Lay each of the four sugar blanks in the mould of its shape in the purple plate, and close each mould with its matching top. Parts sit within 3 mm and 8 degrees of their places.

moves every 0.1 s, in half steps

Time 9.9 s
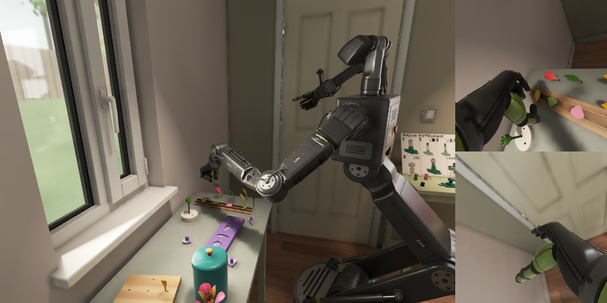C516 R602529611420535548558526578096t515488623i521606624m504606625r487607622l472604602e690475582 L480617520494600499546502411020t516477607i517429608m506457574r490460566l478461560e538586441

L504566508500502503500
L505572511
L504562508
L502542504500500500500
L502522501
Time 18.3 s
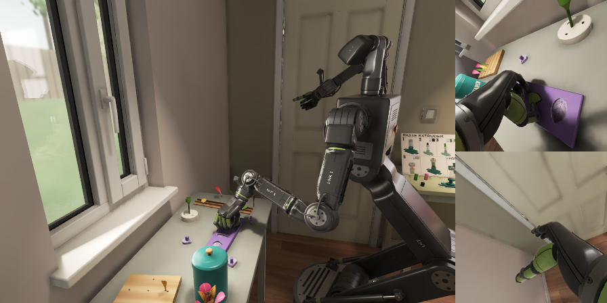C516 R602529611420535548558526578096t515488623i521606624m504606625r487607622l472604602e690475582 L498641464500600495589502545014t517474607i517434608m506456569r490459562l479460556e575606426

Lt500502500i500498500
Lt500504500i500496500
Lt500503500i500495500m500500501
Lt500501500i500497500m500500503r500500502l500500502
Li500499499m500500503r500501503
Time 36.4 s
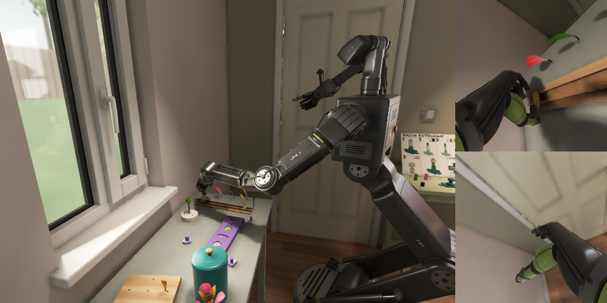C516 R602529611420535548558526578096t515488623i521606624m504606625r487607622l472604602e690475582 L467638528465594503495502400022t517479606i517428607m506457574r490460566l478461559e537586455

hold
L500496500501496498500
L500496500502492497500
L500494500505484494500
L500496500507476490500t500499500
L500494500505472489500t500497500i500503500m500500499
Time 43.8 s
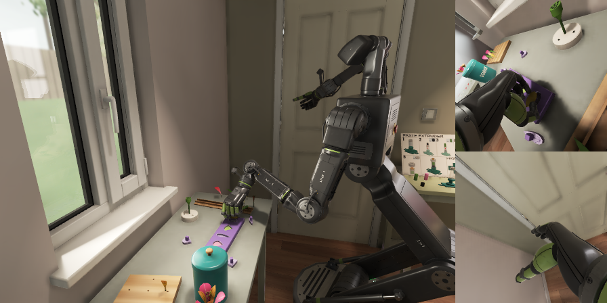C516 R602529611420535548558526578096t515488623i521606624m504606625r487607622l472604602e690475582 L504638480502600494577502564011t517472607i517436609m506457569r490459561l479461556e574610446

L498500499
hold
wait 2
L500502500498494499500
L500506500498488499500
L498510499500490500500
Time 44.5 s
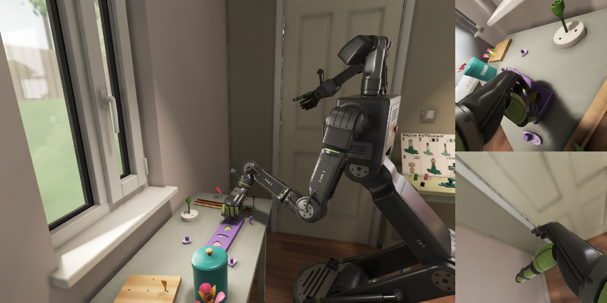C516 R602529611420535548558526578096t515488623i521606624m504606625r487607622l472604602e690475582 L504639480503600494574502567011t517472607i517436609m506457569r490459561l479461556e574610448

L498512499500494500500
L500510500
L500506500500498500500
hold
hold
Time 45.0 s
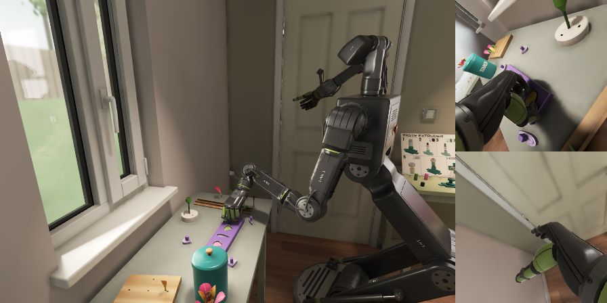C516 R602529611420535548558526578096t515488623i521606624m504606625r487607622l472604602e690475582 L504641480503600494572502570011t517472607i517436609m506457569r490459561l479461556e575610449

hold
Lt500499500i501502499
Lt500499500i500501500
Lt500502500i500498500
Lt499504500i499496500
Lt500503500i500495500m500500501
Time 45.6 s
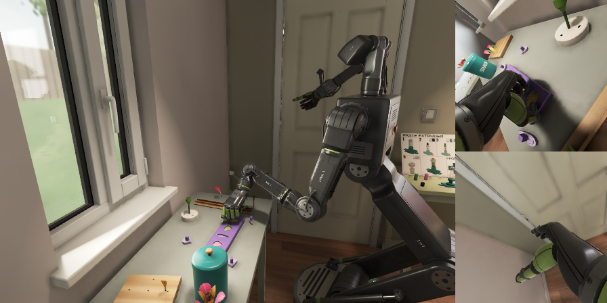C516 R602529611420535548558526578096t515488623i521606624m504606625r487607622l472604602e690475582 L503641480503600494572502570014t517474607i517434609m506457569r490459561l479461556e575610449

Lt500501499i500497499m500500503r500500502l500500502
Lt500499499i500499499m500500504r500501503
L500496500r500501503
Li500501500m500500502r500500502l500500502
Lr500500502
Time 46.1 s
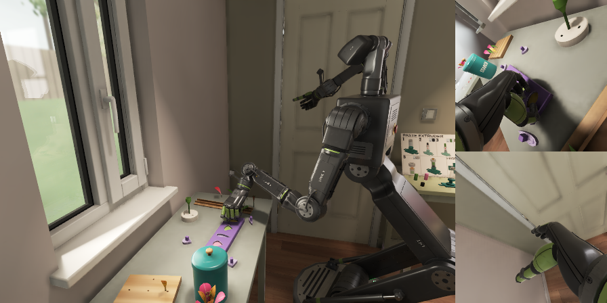C516 R602529611420535548558526578096t515488623i521606624m504606625r487607622l472604602e690475582 L503641480503600494572502570015t517475606i517432608m506457574r490459565l478461559e574610449

Ll501500501
hold
hold
L501490498
L500478500500502500500
L502464501504514498500
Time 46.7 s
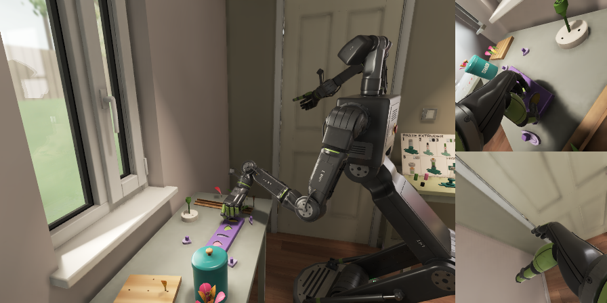C516 R602529611420535548558526578096t515488623i521606624m504606625r487607622l472604602e690475582 L503638480503600494573502568015t517474606i517432608m506457574r490460566l479461559e574610449

L503454502508526496500t500496500i500504500
L505454506510532497500t500497499i500504498r500500499
L506458512510534497500t500497500i500503500r500501500
L511466518510536497500t501498499i501503499m500500499r500500499
L514474525511536498500t501499501i500500501m500500501r500500501
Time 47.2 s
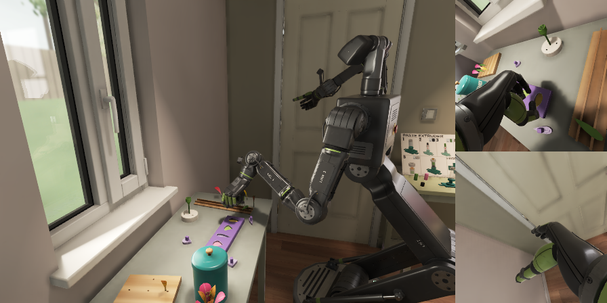C516 R602529611420535548558526578096t515488623i521606624m504606625r487607622l472604602e690475582 L505628483505600501589495545009t517471606i518436607m506457574r490460566l479461559e573610443

L516482529511536498500t500498499i500503499m500500499r500500499
L518490530511536498500t500500501i500499501m500500501r500500501e502498477
L518494530511536498500
L516496532512536501500
L516498532512534501500
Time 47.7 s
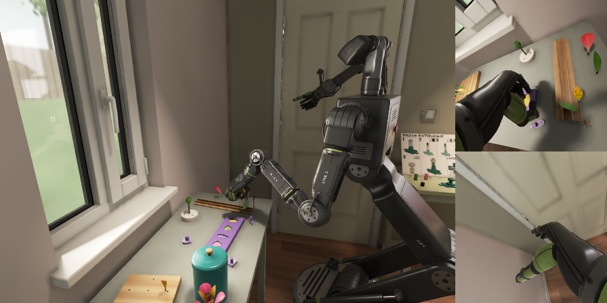C516 R602529611420535548558526578096t515488623i521606624m504606625r487607622l472604602e690475582 L510625493508599509599491507009t518470607i518436608m506457574r490460567l479461559e574609437

L518500530512534501500
L516500532513536502500
L516502532513536502500
L518504533513534502500
L518508533513534502500
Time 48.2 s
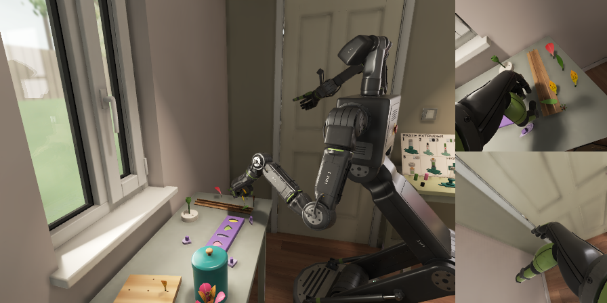C516 R602529611420535548558526578096t515488623i521606624m504606625r487607622l472604602e690475582 L515626502510598517597494476009t518470607i518436608m506457575r490460567l479461559e576609432

L516518529514534505500
L512528524514532505500
L511534515510526503500
L506532509508520503500
L504528505505512504500
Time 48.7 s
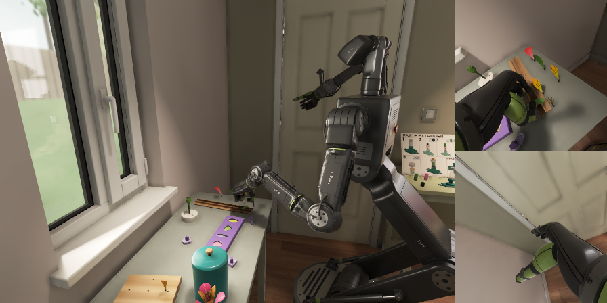C516 R602529611420535548558526578096t515488623i521606624m504606625r487607622l472604602e690475582 L518633508513596523587501450009t518470607i518436608m506457575r490460567l479461559e578607426

L500520503
L500510500
hold
hold
L500506500501498498500
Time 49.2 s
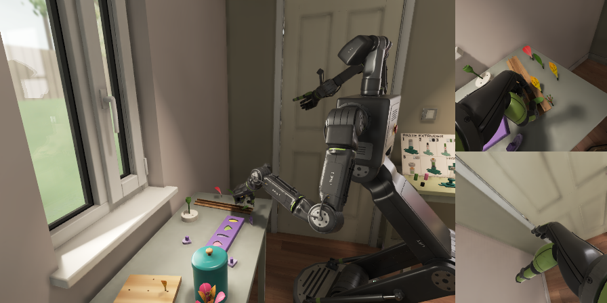C516 R602529611420535548558526578096t515488623i521606624m504606625r487607622l472604602e690475582 L518636508512596524586502449009t518470607i518436608m506457575r490460567l479461559e579607425

L500514500
L500518500
L499522502
L500522500
L498520499
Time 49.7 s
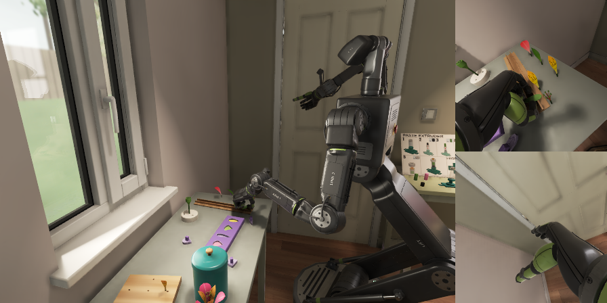C516 R602529611420535548558526578096t515488623i521606624m504606625r487607622l472604602e690475582 L518642508513596524586502449009t518470607i518436608m506457575r490460567l479461559e580608426

L498512499
L500504500
L500500500
hold
Lt500495500i500505500
hold
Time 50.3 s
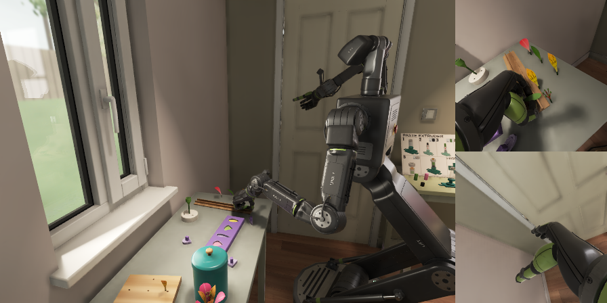C516 R602529611420535548558526578096t515488623i521606624m504606625r487607622l472604602e690475582 L518643508513596524586502449005t518468607i518438608m506457575r490460567l479461559e581608426

Li500505500
Li501506500
Lt500501499i501502499m500500499r500500499
Li500501498m500500497r500500497l500500498
Lt500499498i500502498
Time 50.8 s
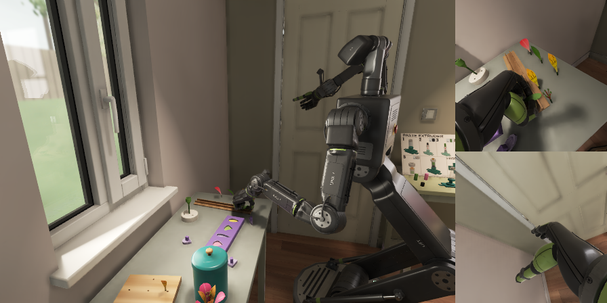C516 R602529611420535548558526578096t515488623i521606624m504606625r487607622l472604602e690475582 L518643508512596524586502449003t518467606i518441607m506457573r490460565l479461558e581608426

Lt500497499m500500497r500500497l500500498
Li500502500r500499498l500500498
Lm500500498r500499498
hold
L500496500t500498499
L500490500
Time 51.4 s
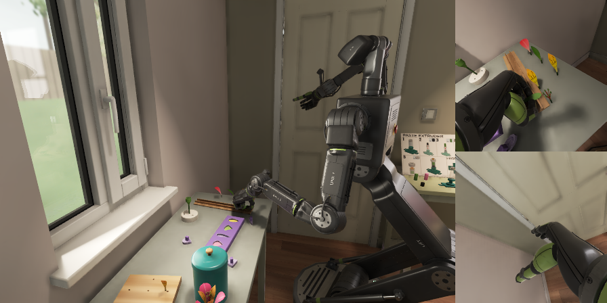C516 R602529611420535548558526578096t515488623i521606624m504606625r487607622l472604602e690475582 L518643508513596524586502449002t518467606i518442608m507457570r490459562l479461556e580608426

L498470499498494499500
L498444499496482499500
L496426499496474499500
L494420498493468500500
L491422496491464498500
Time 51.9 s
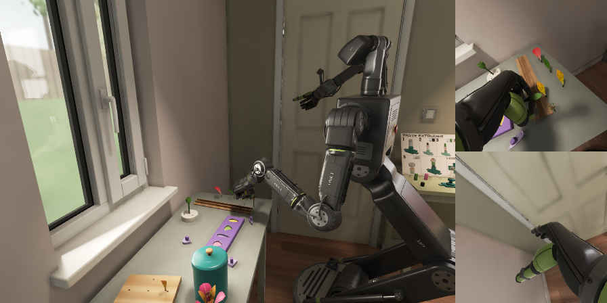C516 R602529611420535548558526578096t515488623i521606624m504606625r487607622l472604602e690475582 L517628508508597523594500466002t518466606i518442608m507457569r490459562l479461556e579610432

L488426493493464500500
L478432489493464500500
L471438486493464500500
L464448481494464501500
L455464477494464501500
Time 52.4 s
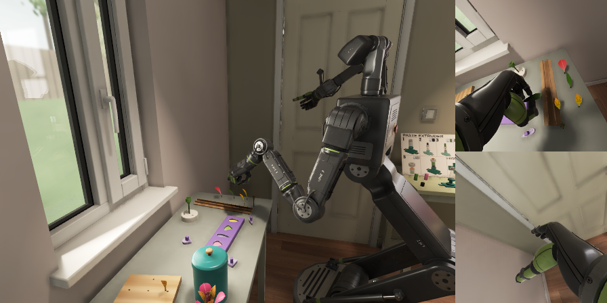C516 R602529611420535548558526578096t515488623i521606624m504606625r487607622l472604602e690475582 L510610504501598519600499501002t518466606i518442608m507457569r490459562l479461556e570609446

L448480472497464500500
L445496470497464500500
L448508467496464502500e480490510
L452512465498462503500e485492504
L455514460498462503500
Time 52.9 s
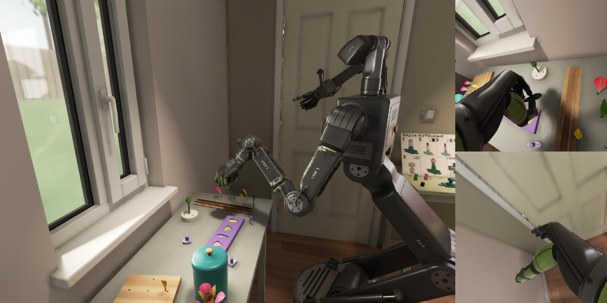C516 R602529611420535548558526578096t515488623i521606624m504606625r487607622l472604602e690475582 L496610496494599516593500536002t518466606i518442608m507457569r490459562l479461556e564606451

L461516454498464503500
L472520450499464504500
L481522444500464503500
L488522442500464503500
L497522440501462506500
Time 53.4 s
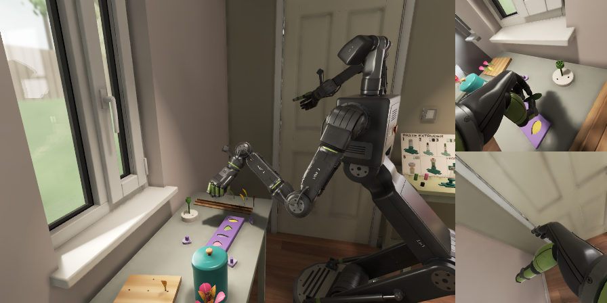C516 R602529611420535548558526578096t515488623i521606624m504606625r487607622l472604602e690475582 L488615483488598512578502563002t518466606i518442608m507457569r490459562l479461556e565607451

L505524439501462506500
L513524438502464504500
L516526437502464504500
L519528437504464505500e529510484
L519536440504464505500e532510484
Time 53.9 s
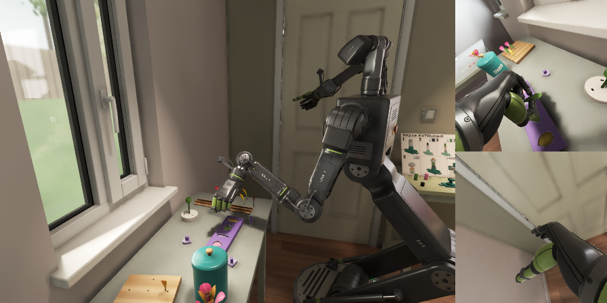C516 R602529611420535548558526578096t515488623i521606624m504606625r487607622l472604602e690475582 L491623464478597508548504588002t518466606i518442608m507457569r490459562l479461556e573610447

L520544443504464505500
L515550452505468504500
L511552468505476504500
L506544482502484504500
L503530492
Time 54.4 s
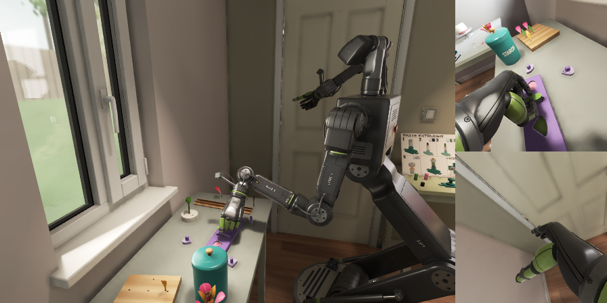C516 R602529611420535548558526578096t515488623i521606624m504606625r487607622l472604602e690475582 L494636453473596505524501597002t518466606i518442608m507457569r490459562l479461556e581612447

L501516498
hold
hold
hold
L500502500500506500500e497498483
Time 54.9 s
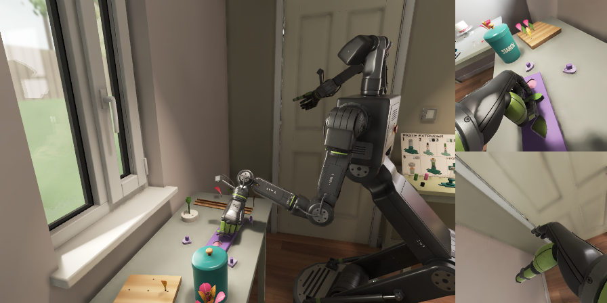C516 R602529611420535548558526578096t515488623i521606624m504606625r487607622l472604602e690475582 L494638453472596505523502597002t518466606i518442608m507457569r490459562l479461556e582612447

L500506500499510502500e501498471
L502512501499508502500e501498471
L502514501500506500500e501498476
L500510500
L500506500
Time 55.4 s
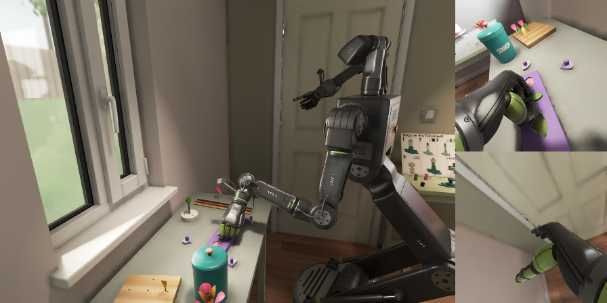C516 R602529611420535548558526578096t515488623i521606624m504606625r487607622l472604602e690475582 L494641453472596506529502596002t518466606i518442608m507457569r490459562l479461556e582612441

L500504500
hold
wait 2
L500496500t500499500i500501499
Lt501500500i500501500
L500494500t500502500i500498500
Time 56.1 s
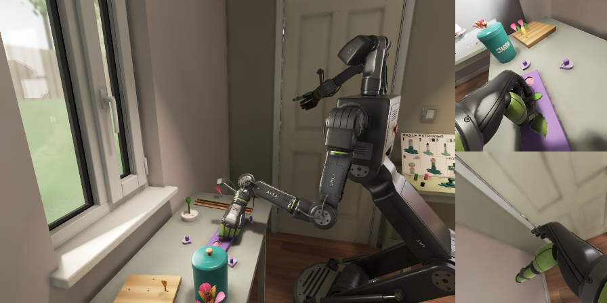C516 R602529611420535548558526578096t515488623i521606624m504606625r487607622l472604602e690475582 L494641453472596506529502596002t518467606i518442608m507457569r490459562l479461556e582612441

Lt500504501i500496500
Lt499503500i499495500m500500501r500500501l500500501
Lt500501500m500500503r500500502l500500502
L500498500m500500503
Lr500500502l500500502
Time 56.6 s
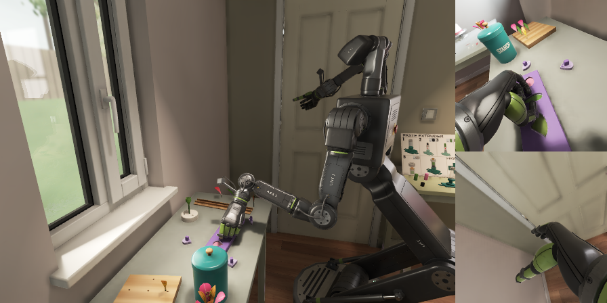C516 R602529611420535548558526578096t515488623i521606624m504606625r487607622l472604602e690475582 L494641453472596506529502596008t518470606i518437608m507457572r490459563l478461557e582612441

L500496500t500503500i500497500m500500502r500500502
L498490499
L497478498498502499500l501500501
L488456496491510496500r500501501
L475438497484520491500
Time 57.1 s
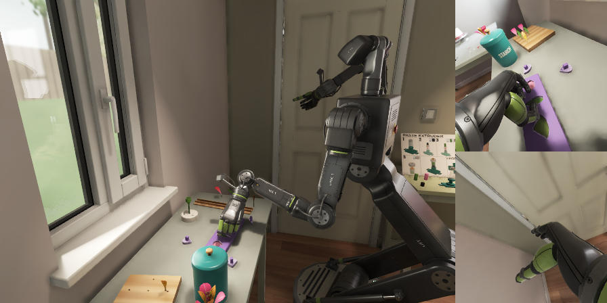C516 R602529611420535548558526578096t515488623i521606624m504606625r487607622l472604602e690475582 L493636452474596504532505594012t518473606i518434608m507457574r490459566l479461559e580611440

L458442494481526489500
L443458490481528486500
L435474490482528484500e431468482
L435484487482528484500
L437490478482528484500
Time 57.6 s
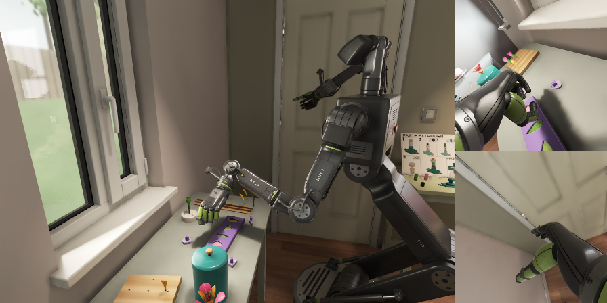C516 R602529611420535548558526578096t515488623i521606624m504606625r487607622l472604602e690475582 L478626449487599492557514581012t518473606i518434608m507457574r490460566l479461559e562604436

L445496470482530484500
L466498458483530483500
L489500445484528481500
L512502439487528481500
L528504441487528481500
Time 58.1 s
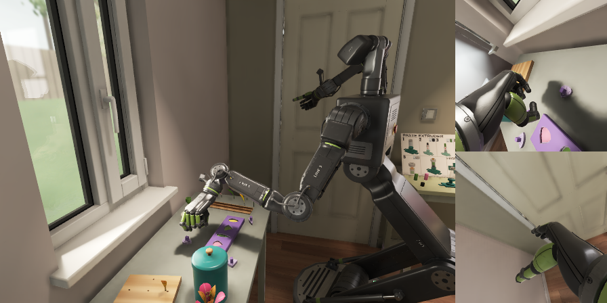C516 R602529611420535548558526578096t515488623i521606624m504606625r487607622l472604602e690475582 L471625438500598479577514562012t518473606i518434608m507457574r490460566l479461559e557598425

L534508443487528481500
L536514444488526479500
L531526454491520481500
L525534466493516485500e522490464
L513528482
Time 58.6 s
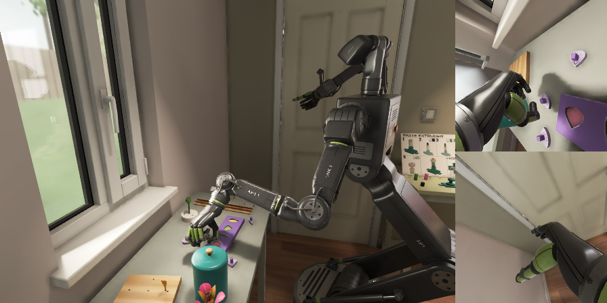C516 R602529611420535548558525578096t515488623i521606624m504606625r487607622l472604602e690475582 L480631422512594467592503540012t518473606i518434608m507457574r490460566l479461559e564595411

L506520495
L503510500
hold
hold
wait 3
L500498503
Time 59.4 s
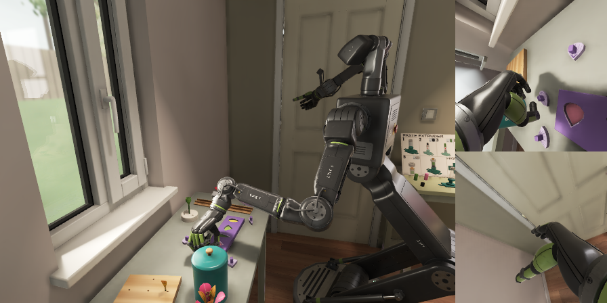C516 R602529611420535548558525578096t515488623i521606624m504606625r487607622l472604602e690475582 L481634422512594467592502539012t518473606i518434608m507457574r490460566l479461559e565595411

hold
L502498501
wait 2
L500504500
L500512500
L502520501498500499500
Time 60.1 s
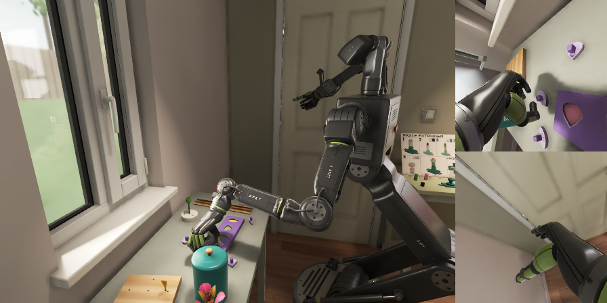C516 R602529611420535548558525578096t515488623i521606624m504606625r487607622l472604602e690475582 L481635422512594467592502539012t518473606i518434608m507457574r490460566l479461559e565595411

L502522501
L500522500
L499518502
L502512501
L502504501
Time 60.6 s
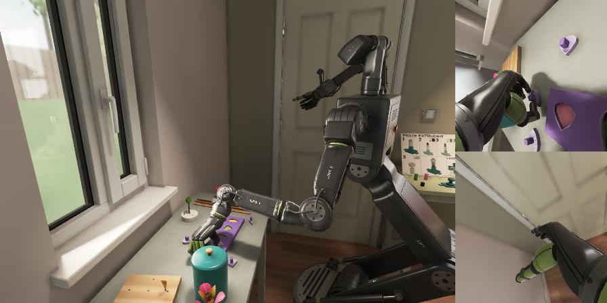C516 R602529611420535548558525578096t515488623i521606624m504606625r487607622l472604602e690475582 L481641422513593466592502539012t518473606i518434608m507457574r490460566l479461559e566596413

hold
hold
Lt500495500i501506500
hold
Li501506500
Lt500498500i500506500
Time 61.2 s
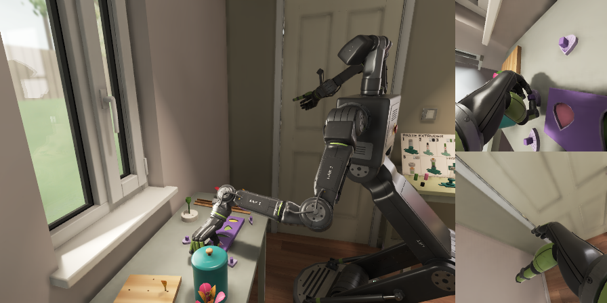C516 R602529611420535548558525578096t515488623i521606624m504606625r487607622l472604602e690475582 L481642422513593466592502539005t518468607i519439608m507457574r490460566l479461559e566597413

Li500506500
Lt500498500i500503500
Lt500500499i500502498
Lt500498498i501503497m500500497r500500497l500500498
hold
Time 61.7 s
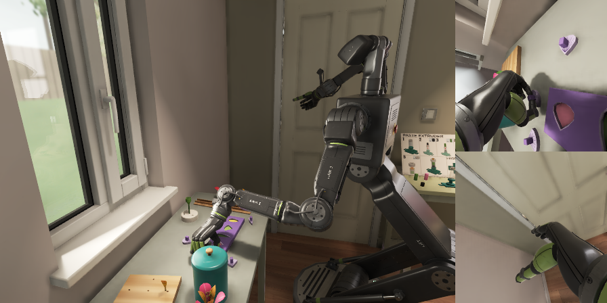C516 R602529611420535548558525578096t515488623i521606624m504606625r487607622l472604602e690475582 L481642422513593466592502539003t518468606i518443608m507457573r490460565l479461559e566597413

Lt500496498i501505498m500500497r500500497l501500497
Lt500497499m500500497r500500497
Lm500500497r500500497l500500498
Lm500500497r500500497l500500498
hold
